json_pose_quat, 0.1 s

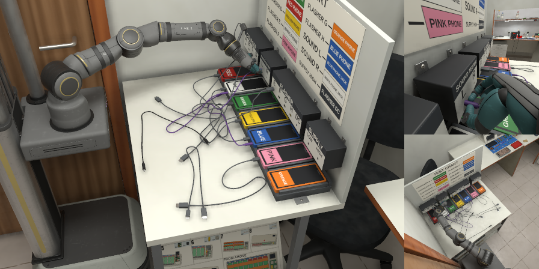R 747 23 924, 71 -1 -70, -4 -100 -2, 1, tips 11 29 90, 15 46 93, 6 38 52. Base. Camera 253 -1234 1760, 16 74 -65, 97 -22 -1
{"arm": {"position": [0.747, 0.023, 0.924], "rotation": [0.001, -0.922, 0.019, -0.388], "gripper": 0.001, "thumb": [0.011, 0.029, 0.090], "index": [0.015, 0.046, 0.093], "middle": [0.006, 0.038, 0.052]}, "base": [0.000, 0.000, 0.000]}

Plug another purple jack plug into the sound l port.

{"arm": {"position": [0.742, 0.023, 0.922], "gripper": 0.004, "thumb": [0.011, 0.026, 0.090], "index": [0.015, 0.049, 0.093], "middle": [0.006, 0.038, 0.053]}}
